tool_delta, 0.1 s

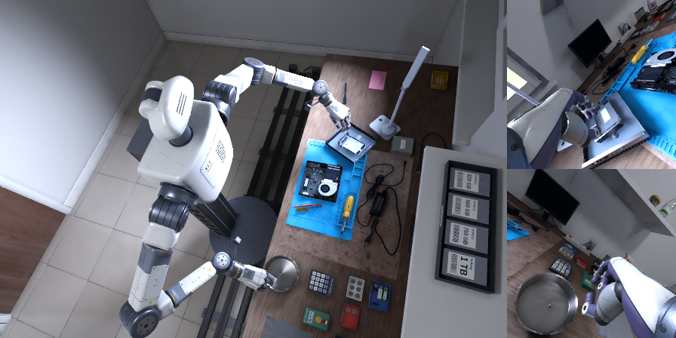R -165 1296 145, 41 90 -15, 84 -43 -32, 8, tips 17 30 107, 18 64 108, 6 44 74, -10 40 66, -21 39 59. L 194 1321 836, 22 95 -23, -65 31 70, 20, tips 15 -29 124, 23 -64 125, 7 -65 126, -10 -40 66, -22 -39 59. Base. Camera 2179, -16 89 44, 98 18 0

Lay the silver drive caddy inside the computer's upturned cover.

R500500500500500500501t500500500i499500500m500500500r500499500l500500500 L499518467518500500500t500500500i500500500m500500500r500500500l500500500 B500500500
